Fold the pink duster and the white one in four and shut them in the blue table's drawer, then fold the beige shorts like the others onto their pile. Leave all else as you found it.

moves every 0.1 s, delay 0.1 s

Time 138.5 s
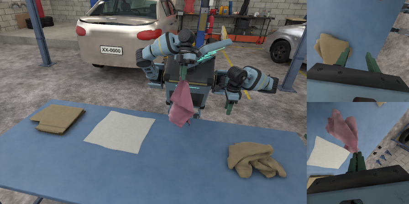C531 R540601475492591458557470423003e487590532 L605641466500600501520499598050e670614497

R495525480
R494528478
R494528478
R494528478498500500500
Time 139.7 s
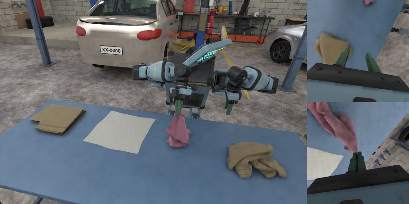C531 R535637446490588453557466425003e483610520 L605641466500600501520499598050e670614497

R494529479498500500500
R495529479497500501500
R495529479497500501500
R494529479497500501500
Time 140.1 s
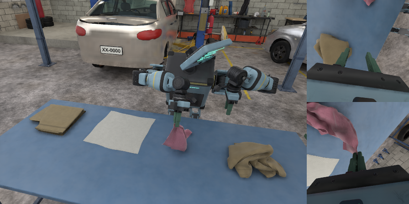C531 R533650437490586450557464426003e484618517 L605641466500600501520499598050e670614497

R494529479496500501500e502513495
R495529480496500501500
R495530480497500501500
R494530480497500501500
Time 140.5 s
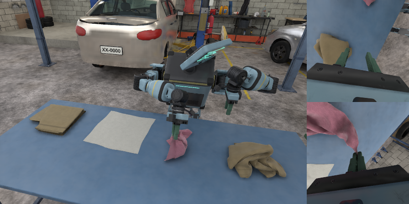C531 R531663428489583446557461428003e485624515 L605641466500600501520499598050e670614497

R494529480496500501500
R495529480496500501500
R495527481497500501500
R495524484497500501500
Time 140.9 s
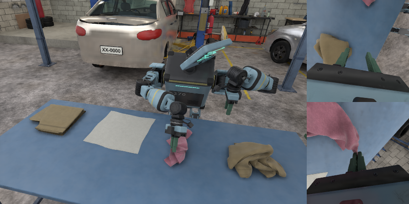C531 R529674420488581442558458430003e488630513 L605641466500600501520499598050e670614497

R497519487
R498513491
R499507495499499500500
R499503498
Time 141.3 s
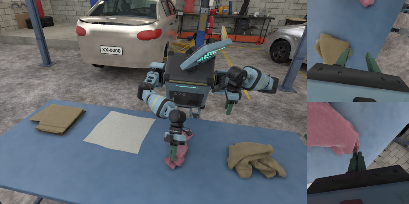C531 R528681414488579440558457431003e491636511 L605641466500600501520499598050e670614497

hold
hold
hold
R501498501500500500517
R501495503500500500537
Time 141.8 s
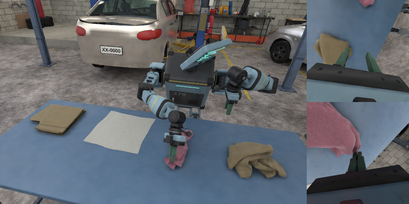C531 R528682414488579440558457431006e491636511 L605641466500600501520499598050e670614497

R501494503
R500494503
R499494504501501500500
R497492506502501499500
